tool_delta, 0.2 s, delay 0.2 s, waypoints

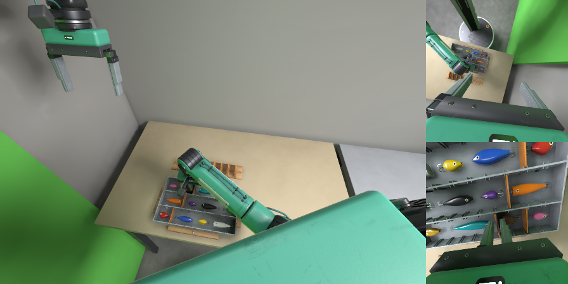R -80 777 379, 0 100 -1, -99 0 16, 15. L -281 268 384, -5 96 -28, -100 -2 9, 110. Base. Head -19 50. Camera 1648, 0 77 63, 100 0 0

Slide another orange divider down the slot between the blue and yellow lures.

R497500483500499501500 L500501500500500500500 B500500500
